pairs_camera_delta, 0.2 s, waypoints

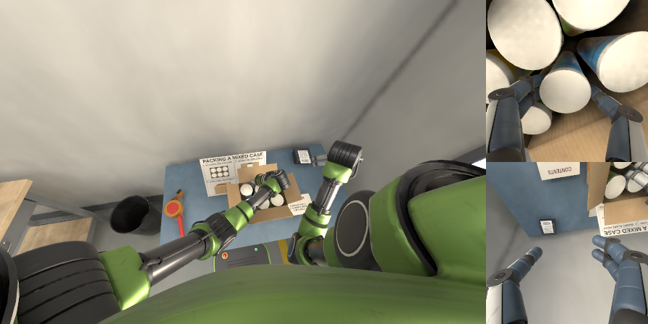R 360 -4 721, -8 11 99, -99 9 -9, 76, tips 0 -47 145, 12 46 147, -12 46 146. L 100 158 925, 0 49 87, -87 -44 24, 59, tips 0 37 145, 12 -38 146, -12 -39 146. Base. Camera 1113, 0 -51 -86

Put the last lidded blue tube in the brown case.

R: position x=+0 y=+0 z=+0 rotation rx=+0.0 ry=+0.1 rz=+0.0 grip=+50 thumb thumb_x=+0 thumb_y=-46 thumb_z=-12 index index_x=+0 index_y=+44 index_z=-10 middle middle_x=+0 middle_y=+44 middle_z=-10 | L: position x=+0 y=+0 z=+0 grip=-15 thumb thumb_x=+0 thumb_y=-15 thumb_z=-2 index index_x=+0 index_y=+12 index_z=-2 middle middle_x=+0 middle_y=+13 middle_z=-2 | base forward=+0 left=+0 turn_left=+0.0
